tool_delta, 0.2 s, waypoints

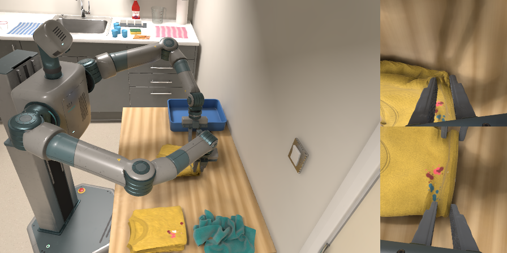R 122 979 950, -4 95 30, 99 0 13, 25. L 100 980 1108, 4 95 -30, 99 0 12, 25. Base. Camera 1798, 5 61 79, 100 -8 0

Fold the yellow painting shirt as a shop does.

R501504499500500500522 L500504499500500500505
